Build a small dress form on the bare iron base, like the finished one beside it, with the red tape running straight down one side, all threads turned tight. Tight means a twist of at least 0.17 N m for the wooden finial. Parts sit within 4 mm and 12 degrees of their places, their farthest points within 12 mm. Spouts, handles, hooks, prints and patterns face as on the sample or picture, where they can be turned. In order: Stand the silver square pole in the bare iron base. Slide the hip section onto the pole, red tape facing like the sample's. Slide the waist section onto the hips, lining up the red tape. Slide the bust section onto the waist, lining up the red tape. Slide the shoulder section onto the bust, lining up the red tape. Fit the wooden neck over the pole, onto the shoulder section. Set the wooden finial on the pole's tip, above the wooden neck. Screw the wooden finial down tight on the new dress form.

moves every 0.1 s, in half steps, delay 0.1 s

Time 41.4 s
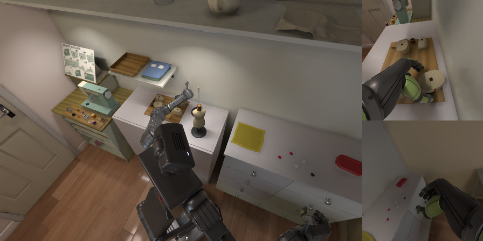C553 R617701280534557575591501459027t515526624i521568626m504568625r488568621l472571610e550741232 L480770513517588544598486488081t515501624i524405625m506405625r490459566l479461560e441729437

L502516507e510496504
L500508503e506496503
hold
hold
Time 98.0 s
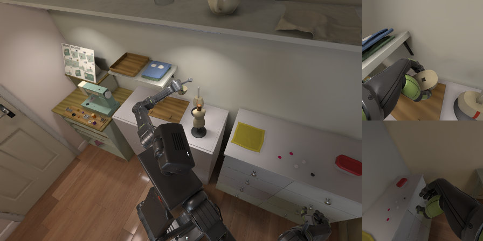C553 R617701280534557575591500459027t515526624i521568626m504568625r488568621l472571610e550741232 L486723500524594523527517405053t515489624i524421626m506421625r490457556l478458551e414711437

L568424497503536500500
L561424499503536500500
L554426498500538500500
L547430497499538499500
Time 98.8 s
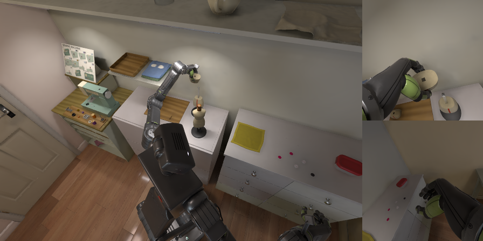C553 R617701280534557575591501459027t515526624i521568626m504568625r488568621l472571610e550741232 L510695500532595506474515405053t515489624i524421626m506421625r490457556l478458551e439706445

L520498493483528495500
L512510492481522497500
L508514494483516498500
L504510496489510498500
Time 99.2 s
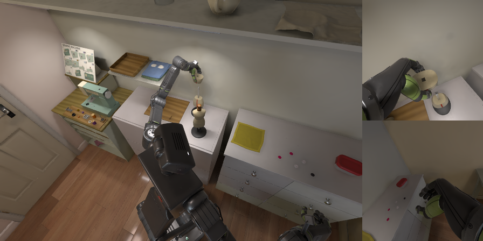C553 R617701280534557575591501459027t515526624i521568626m504568625r488568621l472571610e550741232 L515696498533594488457504410053t515489624i524421626m506421625r490457556l478458551e445704446

hold
L498500496499502499500
hold
hold
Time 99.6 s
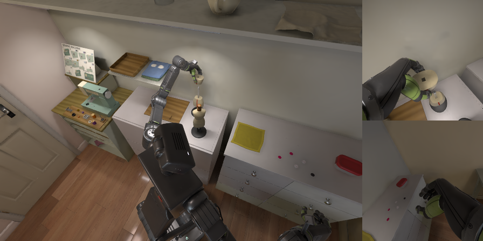C553 R617701280534557575591501459027t515526624i521568626m504568625r488568621l472571610e550741232 L515697497534593483453501412053t515489624i524421626m506421625r490457556l478458551e446704446

L500498489500498500500
L500500476
L500500470500498500500
L499500472
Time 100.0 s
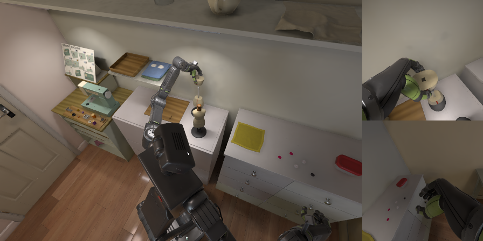C553 R617701280534557575591501459027t515526624i521568626m504568625r488568621l472571610e550741232 L516697494534593483454501411053t515489624i524421626m506421625r490457556l478458551e445705445

L499500475499498501500
L499500477
L499500486
hold
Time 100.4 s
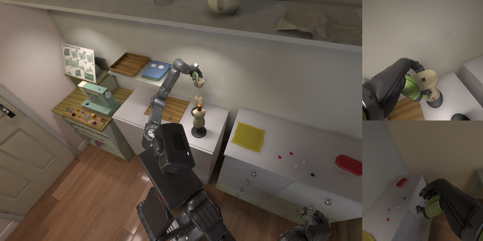C553 R617701280534557575591501459027t515526624i521568626m504568625r488568621l472571610e550741232 L516698489533593483455500411053t515489624i524421626m506421625r490457556l478458551e444707445

hold
L499498499
L499502499
L499506499
L499508499
L499508499
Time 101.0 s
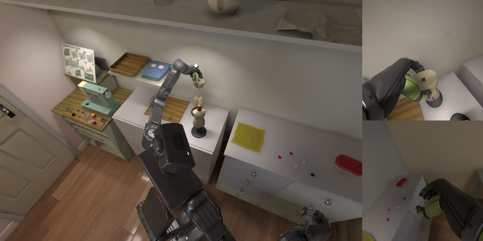C553 R617701280534557575591501459027t515526624i521568626m504568625r488568621l472571610e550741232 L516699489533593483455500411053t515489624i524421626m506421625r490457556l478458551e443707445

L499506499
L499506499
L499508499
L497508497
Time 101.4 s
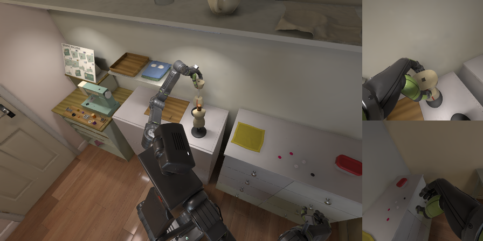C553 R617701280534557575591501459027t515526624i521568626m504568625r488568621l472571610e550741232 L516701489533593483455500411053t515489624i524421626m506421625r490457556l478458551e442709445

L497508497
L499506499
L499508499
L499508499
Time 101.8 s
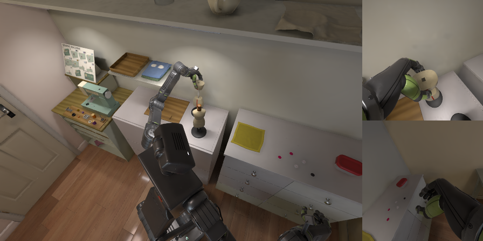C553 R617701280534557575591501459027t515526624i521568626m504568625r488568621l472571610e550741232 L516703489533593483455500411053t515489624i524421626m506421625r490457556l478458551e441710444

hold
hold
hold
L497516497
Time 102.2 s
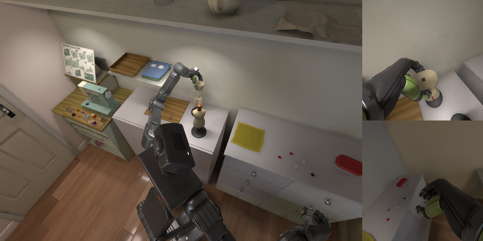C553 R617701280534557575591501459027t515526624i521568626m504568625r488568621l472571610e550741232 L516704489533593483455500411053t515489624i524421626m506421625r490457556l478458551e441711444

L497536497
L499554499e473522491
L497560500
L499564499
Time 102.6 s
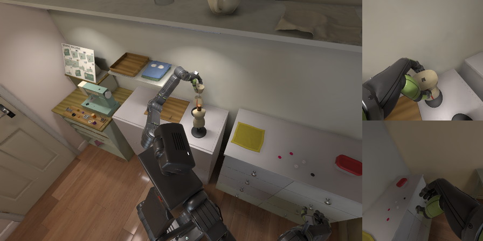C553 R617701280534557575591501459027t515526624i521568626m504568625r488568621l472571610e550741232 L516713489533593483455500411053t515489624i524421626m506421625r490457556l478458551e438714443

L499562499
L499552499
L497540497
L497528497
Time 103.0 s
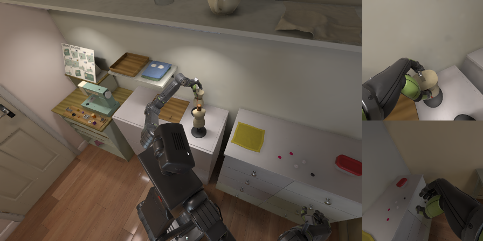C553 R617701280534557575591501459027t515526624i521568626m504568625r488568621l472571610e550741232 L516726489533593483455500411053t515489624i524421626m506421625r490457556l478458551e433719440

L499516499
L499506499
L499502499
hold
hold
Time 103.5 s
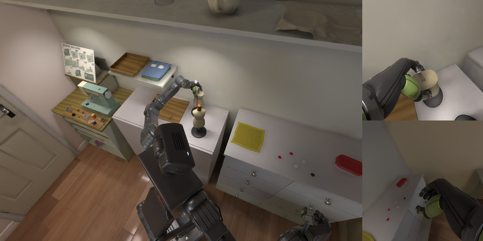C553 R617701280534557575591501459027t515526624i521568626m504568625r488568621l472571610e550741232 L516729489534593483455500411053t515489624i524421626m506421625r490457556l478458551e431721439

L499504499
L499508499
L497510497
L499498499500500500500
hold
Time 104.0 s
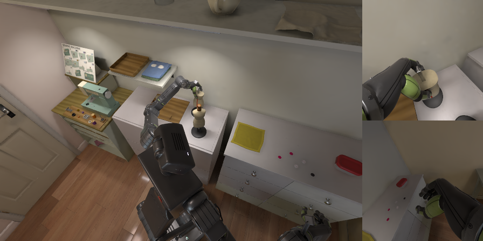C553 R617701280534557575591501459027t515526624i521568626m504568625r488568621l472571610e550741232 L516729489534593484455501411053t515489624i524421626m506421625r490457556l478458551e431721439

hold
hold
L497498497
hold
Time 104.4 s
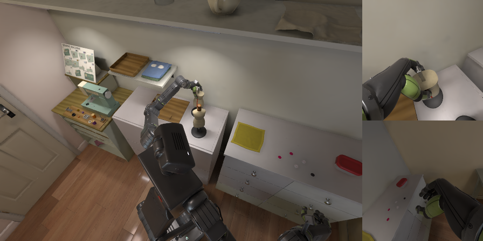C553 R617701280534557575591501459027t515526624i521568626m504568625r488568621l472571610e550741232 L516729489534593484455501411053t515489624i524421626m506421625r490457556l478458551e431721439

hold
L497498497499500499500t500482498i500509499m500508499
L497498497496500496500t500494500i500503500m500503500
L497498500497500494500t500501500i500499500m500499500
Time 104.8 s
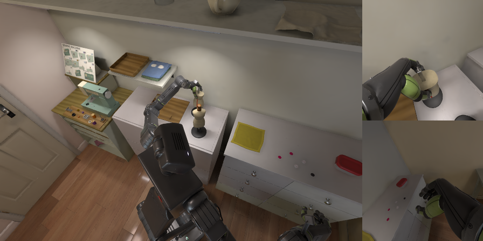C553 R617701280534557575591501459027t515526624i521568626m504568625r488568621l472571610e550741232 L516729489535592483455500411054t515489624i524421626m506421625r490457556l478458551e431721439

L497498500497500494500t501503500i499497500m500497500
L490490502499500499500t500504500i500495500m500495500
L483480506501498501500t500511500i500487500m500488500r500502503l501501504
L472480510503496503500t500507500i500490500m500490500r500502506l500501503
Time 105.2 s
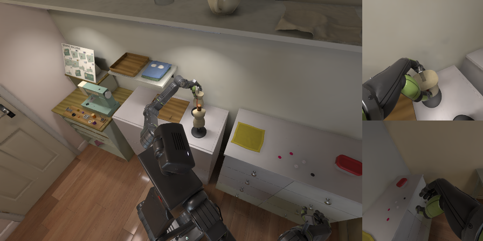C553 R617701280534557575591501459027t515526624i521568626m504568625r488568621l472571610e550741232 L515728490537591482455500411062t515493625i524416626m506416625r490457556l478459551e430721439

L464488513506494503500r500502506l501502506
L457506515507490501500r500500502l500500503
L452528513508486500500t500499500r500500502l500500503
L454554509508484500500r500500502l501501502
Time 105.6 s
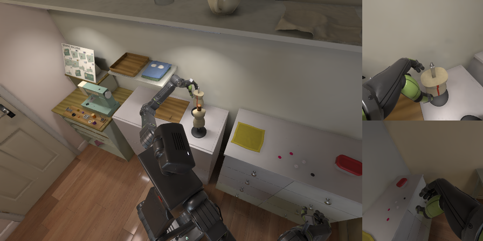C553 R617701280534557575591501459027t515526624i521568626m504568625r488568621l472571610e550741232 L506729493537592489462504407076t515499624i524408626m506408625r490459562l478460557e421720437

L456572506510482498500l501501503
L462584503510484498500r500500502l500500501
L467590497507488498500r500500502l500500501
L471586493507492498500
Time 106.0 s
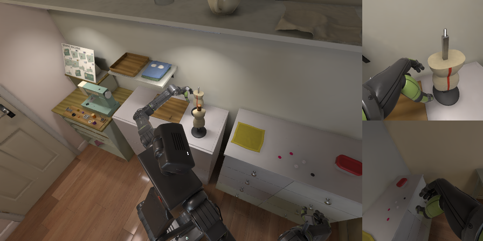C553 R617701280534557575591501459027t515526624i521568626m504568625r488568621l472571610e550741232 L499744495538592498472510405076t515498625i524408626m506408625r490459565l478461559e413724432

L473580491506494500500
L478568491506496500500
L483552492
L490528493503498500500
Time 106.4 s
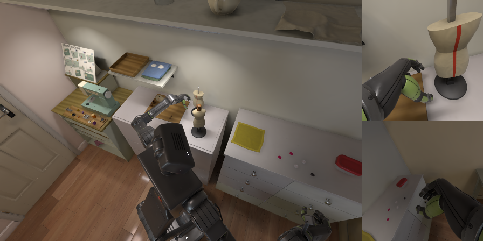C553 R617701280534557575591501459027t515526624i521568626m504568625r488568621l472571610e550741232 L494760493539592504476514404076t515498625i524408626m506408625r490460566l479461560e408733424

hold
hold
hold
B499503502
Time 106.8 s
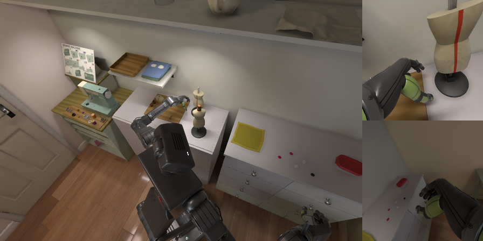C553 R617701280534557575591500459027t515526624i521568626m504568625r488568621l472571610e550741232 L493763493539592505477515404076t515498625i524408626m506408625r490460566l479461560e407735421

B497512509
B494526520
L492502506 B491538530
B488548536
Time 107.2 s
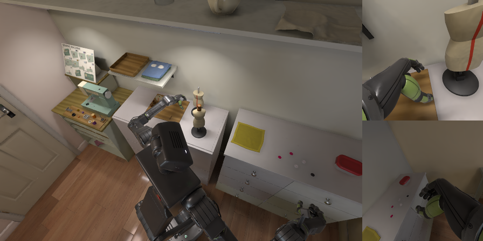C553 R614702290530557576593501462027t515526624i521568626m504568625r488568621l472571610e548741237 L482762498538592507480515403076t515498625i524408626m506408625r490460566l479461560e401735423

B487554540
B486556543
B486554542
B487549538
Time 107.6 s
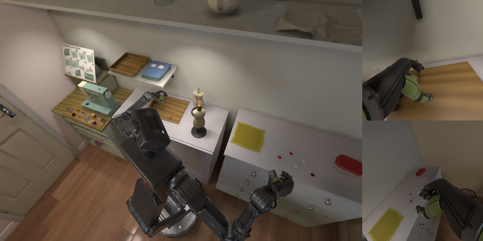C553 R596700325521558579597500474027t515526624i521568626m504568625r488568621l472571610e539741262 L439763515538592511493515401076t515498625i524408626m506408625r490460566l479461560e371735429

B489541531
B493529523
B496516513
hold
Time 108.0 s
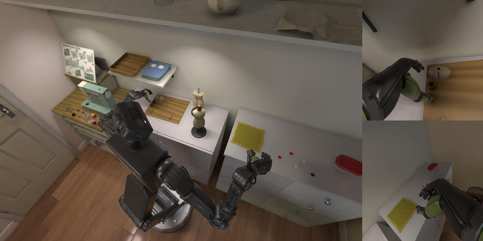C553 R581700346515558580598500482027t515526624i521568626m504568625r488568621l472571610e530741281 L409763522537592514501515401076t515498625i524408626m506408625r490460566l479461560e346735431

hold
hold
hold
hold
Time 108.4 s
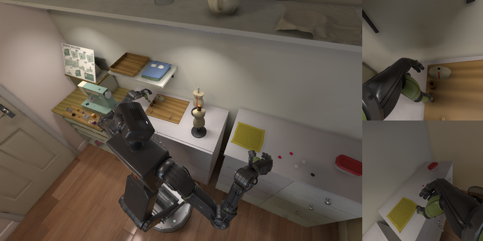C553 R583701345514557581598501482027t515526624i521568626m504568625r488568621l472571610e529741282 L411762521536592514501515401076t515498625i524408626m506408625r490460566l479461560e344735431

hold
hold
hold
hold
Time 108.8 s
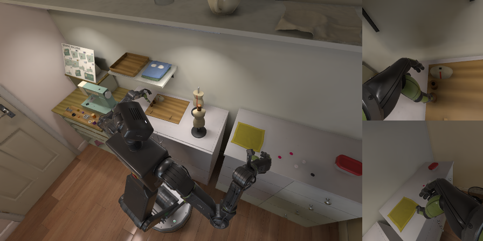C553 R582701346514557581598500483027t515526624i521568626m504568625r488568621l472571610e529741282 L409763522537592514501515401076t515498625i524408626m506408625r490460566l479461560e344735431

hold
L507500507497508500500
L515504519494518500500
L522506529493524499500
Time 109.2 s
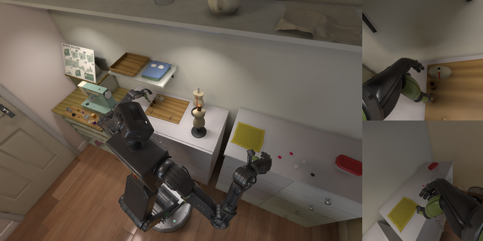C553 R582701346514557581598500483027t515526624i521568626m504568625r488568621l472571610e529741282 L411763522537592511497513401076t515498625i524408626m506408625r490460566l479461560e345734432

L527506533492528500500
L530504536492532500500
L531502540492532500500
L531504537490532502500
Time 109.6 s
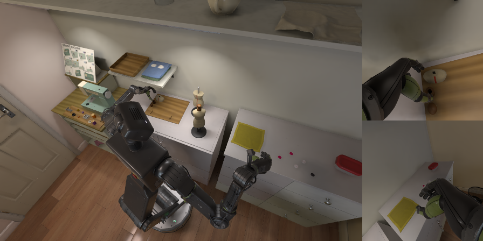C553 R582701346514557581598500482027t515526624i521568626m504568625r488568621l472571610e529741282 L417765530538593497476507403076t515498625i524408626m506408625r490460566l479461560e351730441

L530504533492532503500
L527504524494526503500
L521504519496520502500
L510502509499512501500
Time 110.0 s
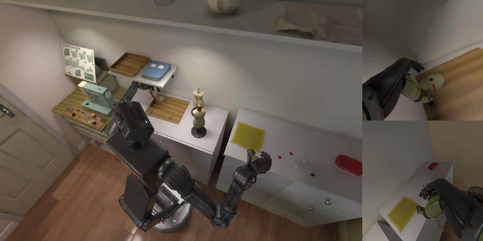C553 R582701346514558581598501482027t515526624i521568626m504568625r488568621l472571610e529741282 L423766536534593484456500410076t515498625i524408626m506408625r490460566l479461560e366729451

hold
hold
hold
hold
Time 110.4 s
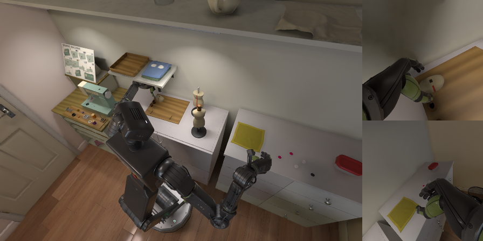C553 R582701346514557581598500483027t515526624i521568626m504568625r488568621l472571610e529741282 L424767537533593482453500412076t515498625i524408626m506408625r490460566l479461560e370728454

hold
L504506496t500499500m500501500
L508516491t500491500i500503500m500505500r500500499l500500499
L512524490501502499500t500498500i499500500m500501500r500500501l501500500
L511526491t500490500i500505500m500505500r500500499l500500499
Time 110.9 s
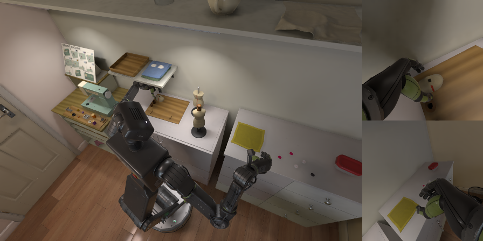C553 R582701346514557581598501483027t515526624i521568626m504568625r488568621l472571610e529741282 L425769536533593482453500412069t515494625i524409626m506411625r490460565l479461559e370729453

L511526491t500501500i500502500m500501500r500500501l500500501
L510524493t500494500i500503500m500504500r500500499l500500499
L507520493t500504500i500500499m500499500r500500501l501500500
L505516494
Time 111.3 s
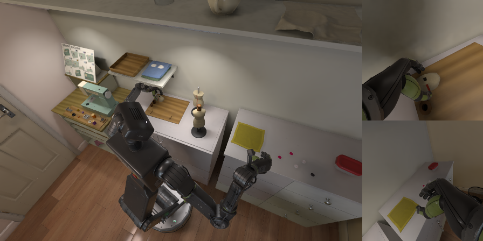C553 R582701346514557581598501483027t515526624i521568626m504568625r488568621l472571610e529741282 L427775535533593483452501412063t515490625i523412626m506413625r490460565l479461559e372732452

L504508496i500499500l500500501
hold
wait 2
Lt500496500i500505500m500505500
hold
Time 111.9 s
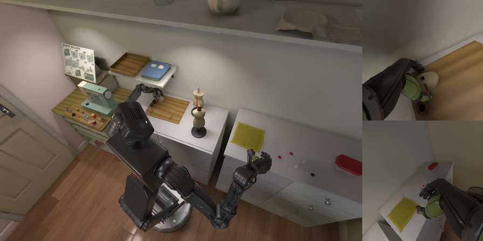C553 R582701346514557581598500483027t515526624i521568626m504568625r488568621l472571610e529741282 L428777534533593482452501412068t515494625i524411625m506412625r490460566l479461560e372733452

Li500505500m500505500
Lt500497500i500505500m500505500
Lt500497500i500505500m500505500
Lt500497500i500505500m500505500
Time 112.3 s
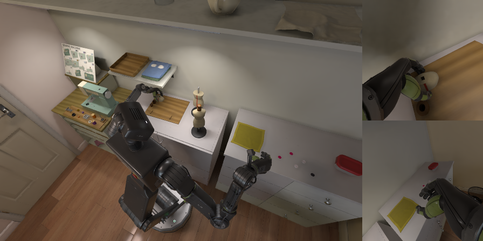C553 R582701346514557581598501483027t515526624i521568626m504568625r488568621l472571610e529741282 L428777534533593482452501412058t515490625i523418625m506418625r490460566l479461560e372733452

Lt500496500i500505500m500505500
Lt500496500i500505500m500505500
Lt500496500i500505500m500505500
Lt500501500i500505500m500501500
